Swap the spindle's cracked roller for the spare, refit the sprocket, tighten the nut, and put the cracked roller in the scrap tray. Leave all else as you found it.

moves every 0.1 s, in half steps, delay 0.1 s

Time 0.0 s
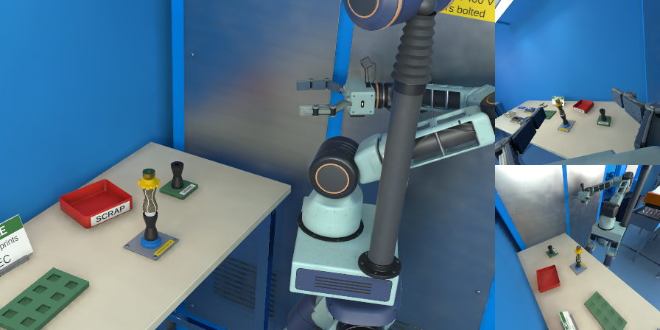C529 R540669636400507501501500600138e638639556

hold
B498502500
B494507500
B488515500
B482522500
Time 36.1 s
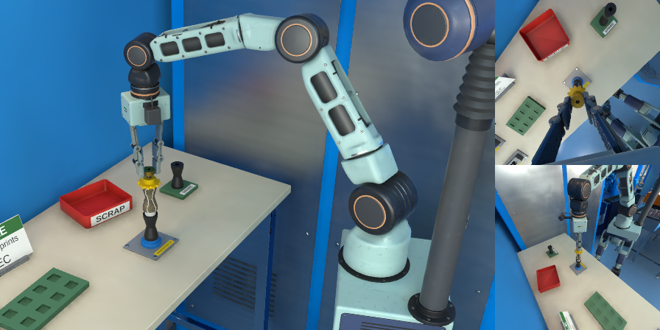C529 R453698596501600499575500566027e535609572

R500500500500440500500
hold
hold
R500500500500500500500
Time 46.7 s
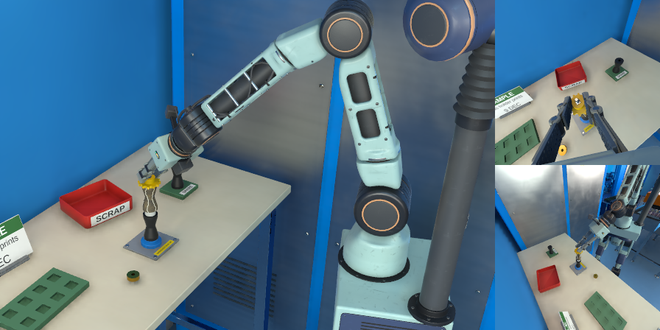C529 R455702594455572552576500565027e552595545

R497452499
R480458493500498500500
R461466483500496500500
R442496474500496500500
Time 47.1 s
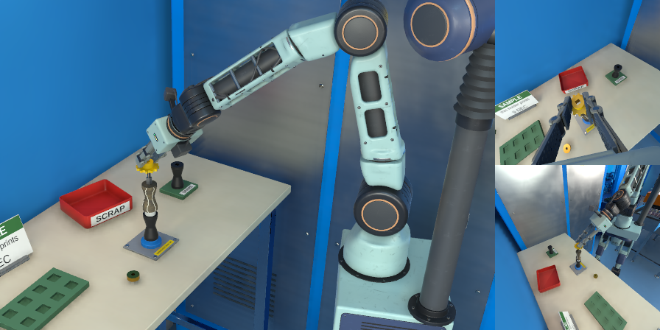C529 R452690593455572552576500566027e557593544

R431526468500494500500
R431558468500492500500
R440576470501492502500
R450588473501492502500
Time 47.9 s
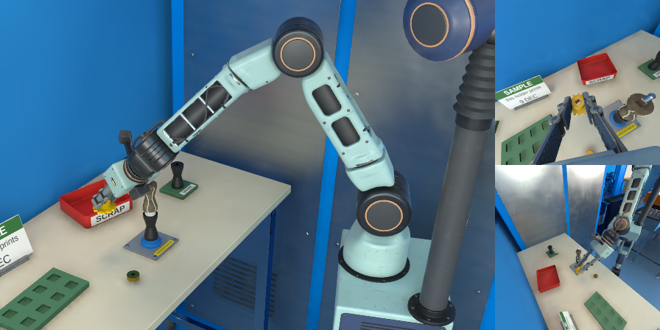C529 R428719581449573547568500573027e525608544

R472598483500492500500
R479588485500492500500
R485574489498494501500
R493552494
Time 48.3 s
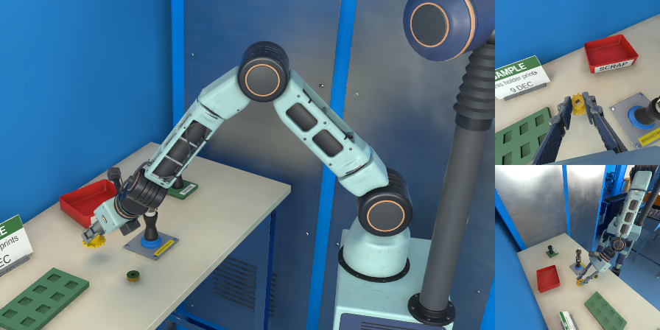C529 R423739577447573544564500577027e512620543

R499532498
R500516500
hold
hold
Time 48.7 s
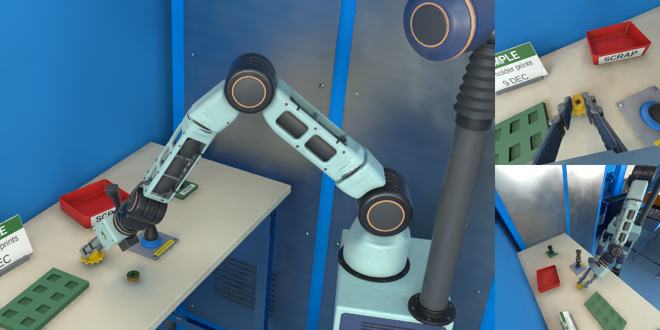C529 R422745577447573543564501577027e510623544

hold
R502502499
R500506500
R500510500
R500512500
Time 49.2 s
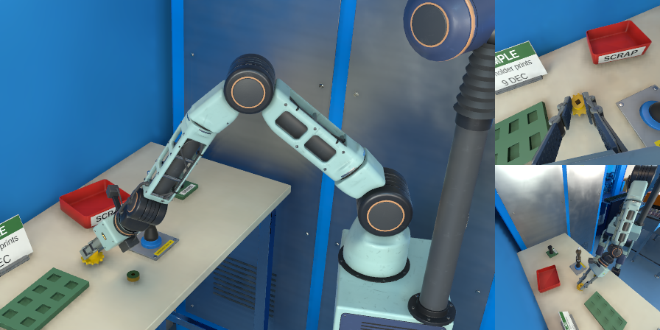C529 R422746577447573543564501577027e509623544

R500510500
R500500500
hold
hold
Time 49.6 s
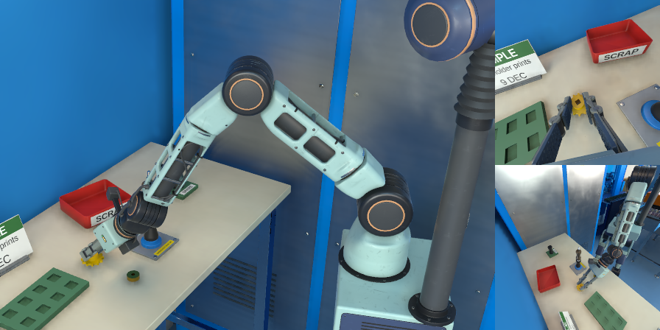C529 R422747577447573543564501577027e509624544

hold
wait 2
R500500500500500500513
hold
hold
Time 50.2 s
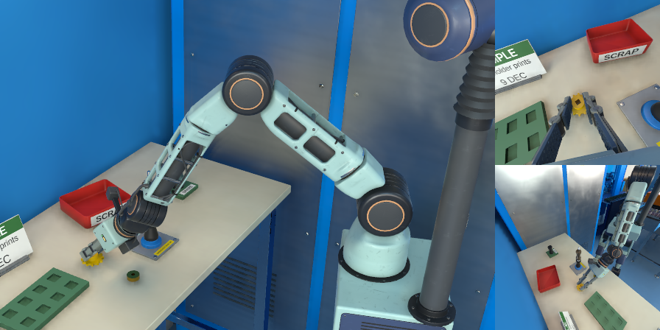C529 R422747577447573543564501577034e509624544

hold
R500496500
R500482500
R504466498500500500504
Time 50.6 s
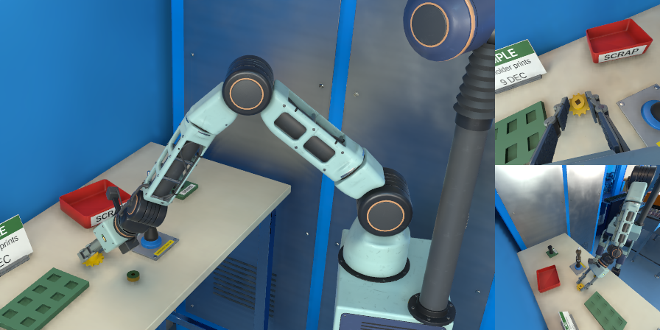C529 R422746577447573543564501577040e510622544

R517450495500502500500
R535442490500506500509
R555440486499508498500
R574444485499510498505
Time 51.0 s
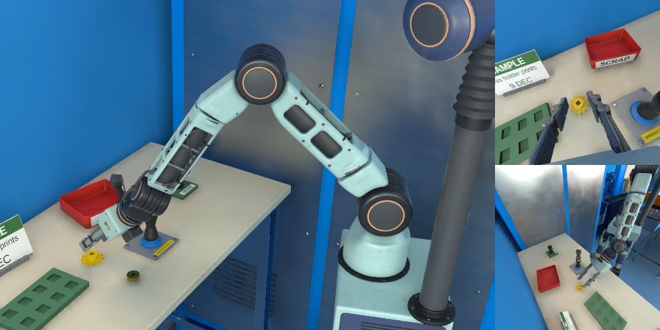C529 R427735575448573544565501576049e519613541

R583450488499510498500
R588454488499510498504
R590458498499510498500
R592460508499510498500
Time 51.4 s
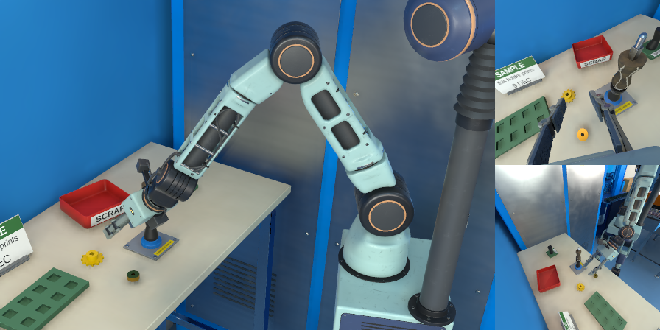C529 R443725573451573547570501572058e531604539

R583466524498510496500
R570472540498510496500
R542482554499508498500
R510494556499506498497
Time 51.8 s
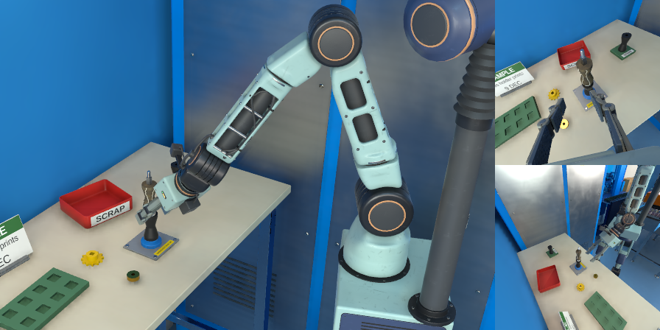C529 R462716579455574550575501566058e548596541

R488504550
R478510537502502499495
R476510531
R475508529500500500500
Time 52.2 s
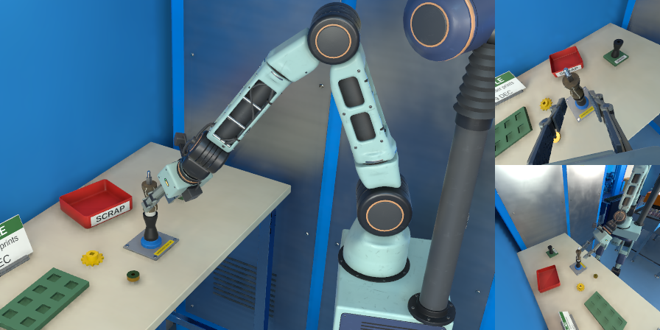C529 R459718589457575551576500565051e543598543

R475508529
R479506524
R487504512
hold
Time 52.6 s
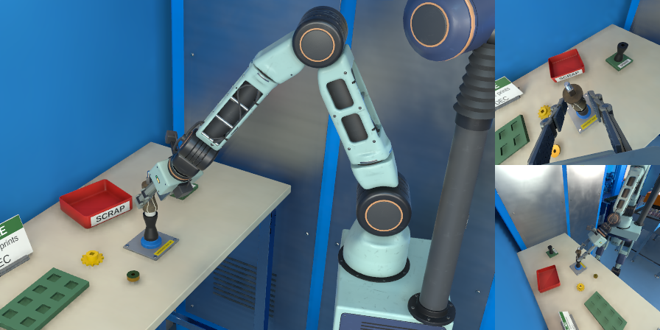C529 R455719595457575550576500565051e539600545

hold
R502500499500500500470
hold
hold
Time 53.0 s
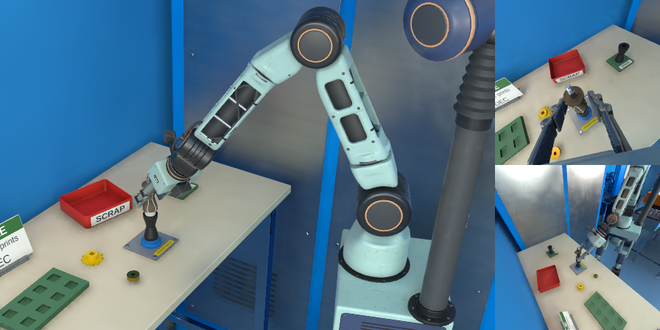C529 R454719595457575550576500565043e539600545

hold
hold
hold
hold
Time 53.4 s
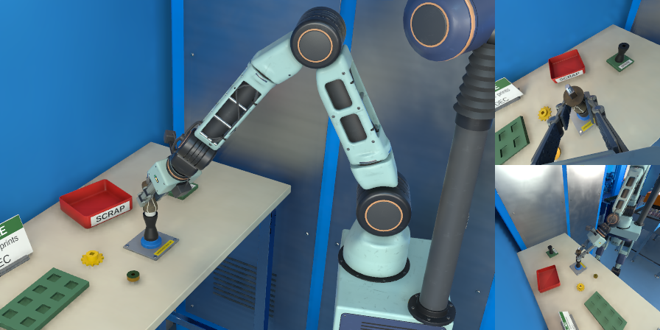C529 R455719595457575550576500565031e539600545

hold
R500478500
R500456500
R500438500
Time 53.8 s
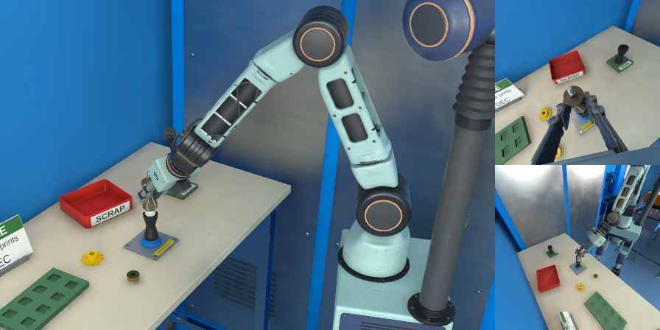C529 R454715595457575550576500565031e543598545

R500428500
R501424502
R501424502
R499430503
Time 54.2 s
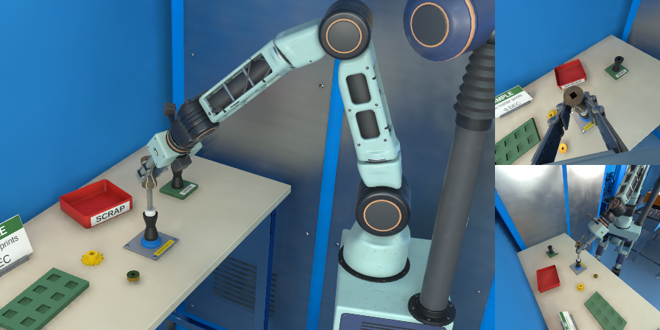C529 R455698595457575550576501565030e554594544

R502438504
R509452516500502500500
R518468534500506500500
R527496551500508500500
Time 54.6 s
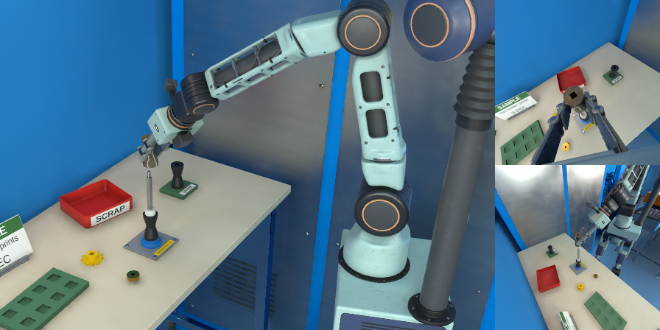C529 R456688598458575551578501563030e560593543

R536526563500510500500
R538554562503510501500
R536572557503512501500
R533586549500512500500
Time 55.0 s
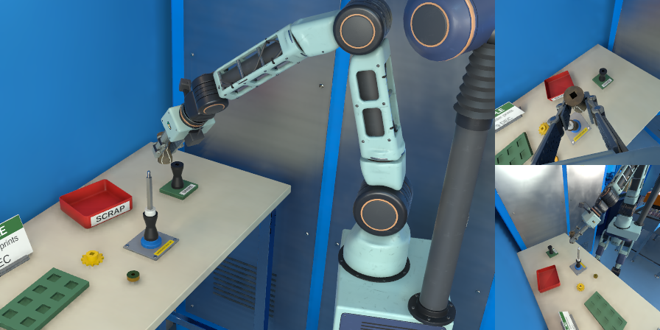C529 R464698612462574555582500557030e556594546

R528588543500512500500
R528592538500512500500
R525592535500512500500
R524594533500512500500
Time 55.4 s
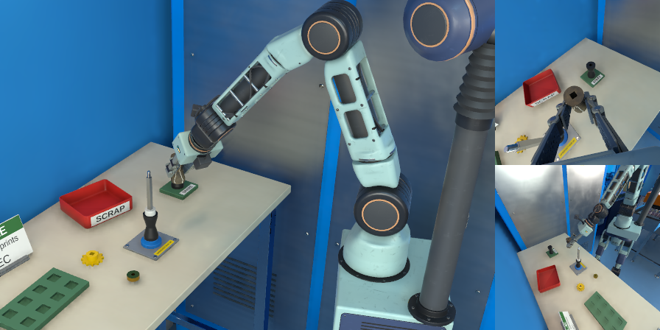C529 R470718621467575558587500549030e542599550

R524596531500512500500
R519584525500512500500
R514574518500510500500
R506562510
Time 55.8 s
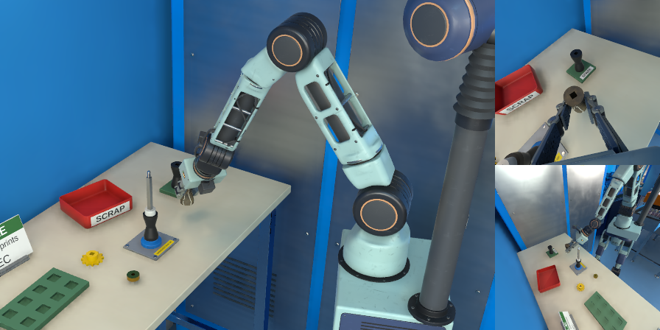C529 R474737626473575560591500541030e528608558

R502548504
R502524499
hold
hold
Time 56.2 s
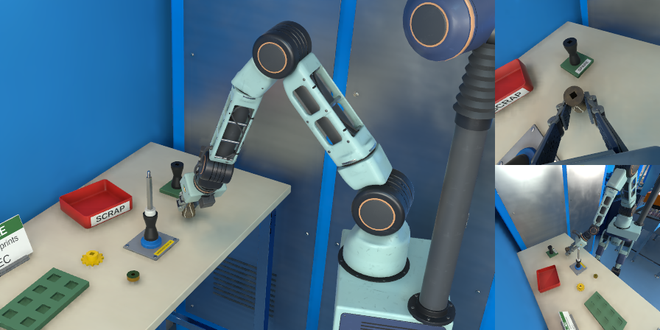C529 R475744627473575561591500541030e525612562

R500500500
hold
R500504500
R500508500
R500512500
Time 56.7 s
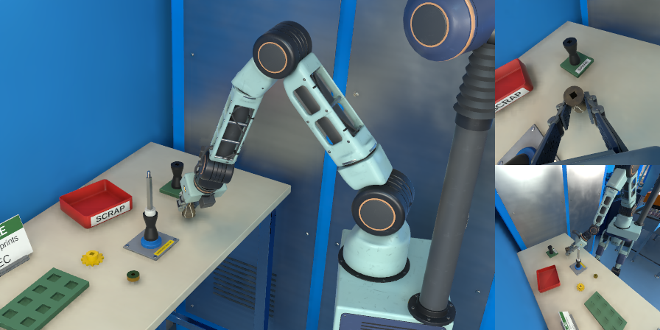C529 R475744627473575560591500541030e524613563

R500512500
R500510500
R500500500
hold
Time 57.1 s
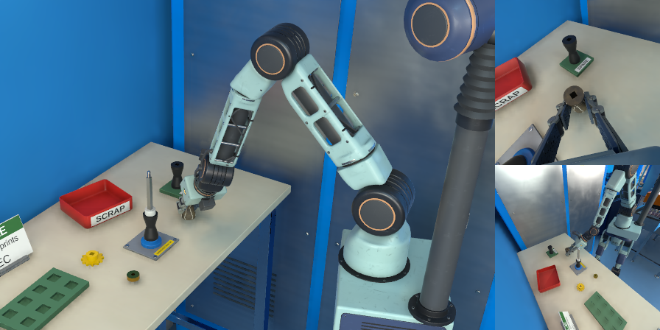C529 R475745627472574561591500541030e524613563

hold
hold
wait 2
R500500500500500500517
hold
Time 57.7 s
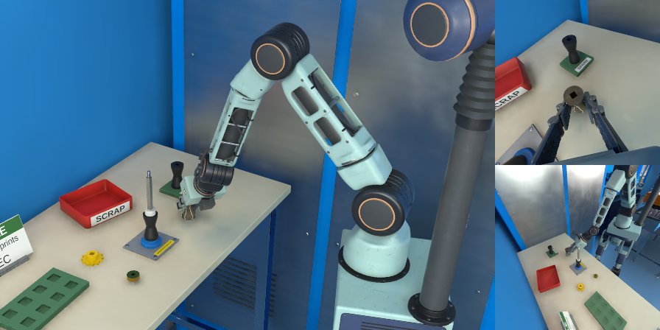C529 R475745627473575561591500541032e524613563

hold
hold
R503496497
R508478482
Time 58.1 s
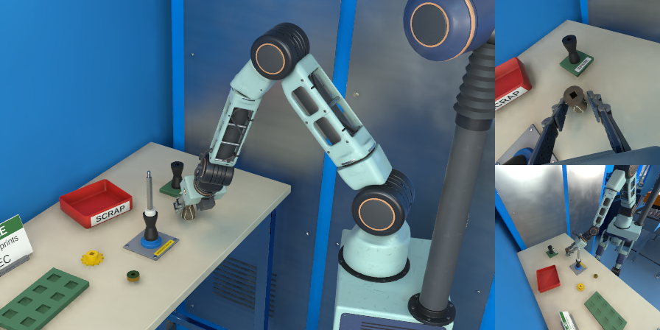C529 R475745627473575560591500541048e524613563

R514458466
R518448458
R517448461500500500503
R511446478
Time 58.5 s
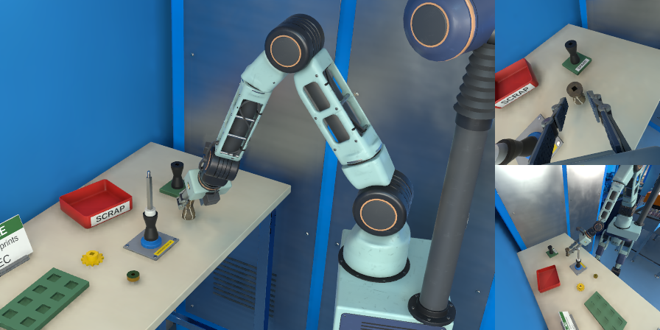C529 R478735619472575560591501541048e532605555

R504446505499500498507
R492450538
R482458568500500500505
R475472588500500500500
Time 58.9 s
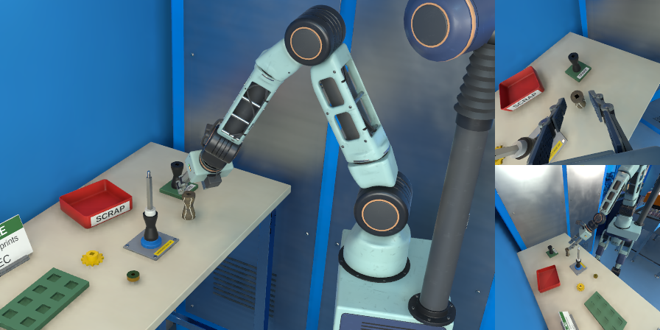C529 R477724625472575560591500541060e538601553

R470486596
R469494594500498500500
R471498587
R478500567500500500500
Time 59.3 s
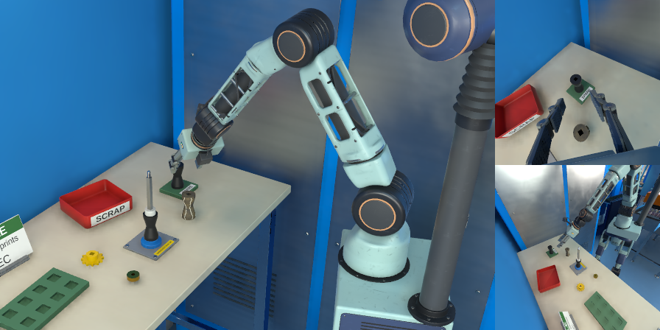C529 R470722645472576559591500542060e533606561

R486500545500500500503
R493498520
R498498505
hold
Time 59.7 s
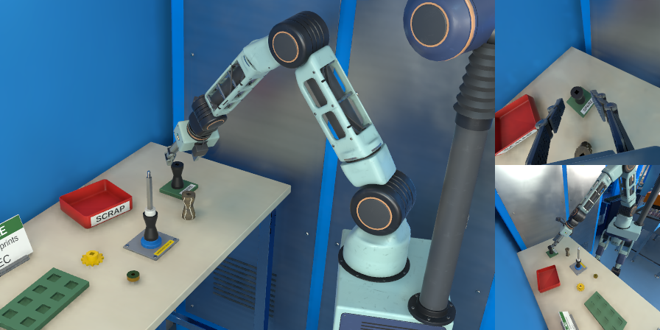C529 R468722652472576559591500542063e532608566

hold
hold
R497526503500498500500
R494552511500496500497
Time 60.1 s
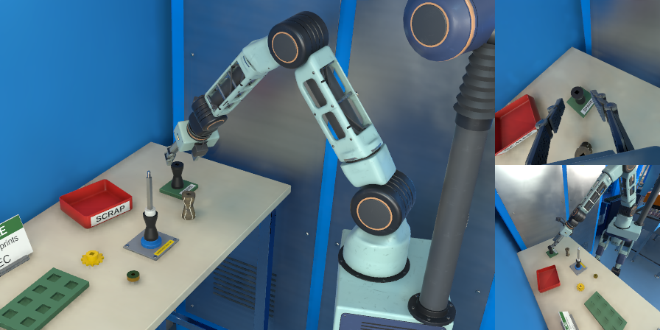C529 R468724652472575559591501542063e530609565

R490566517499494498500e459540521
R487562522500494500493e488536555
R490550530e495534558
R485536528501500502496e493528542
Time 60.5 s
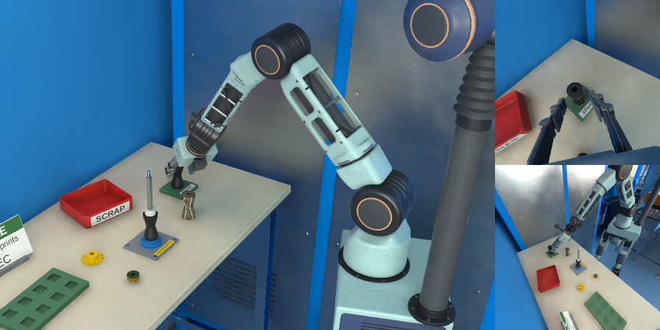C529 R466737656470576558589500545053e524616570

R487530522500500500500e490526530
R490526519
R494514511
hold
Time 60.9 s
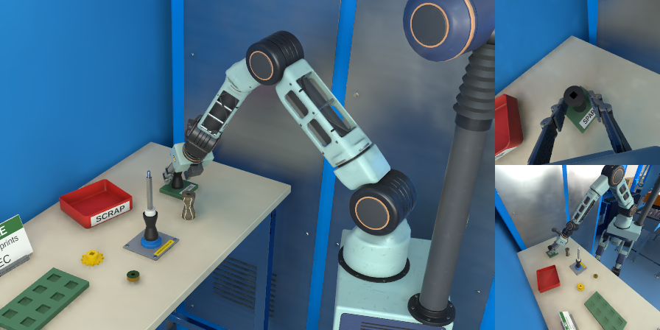C529 R463743661470576558589500545050e522623578

hold
R500500500500500500471
R500500500
hold
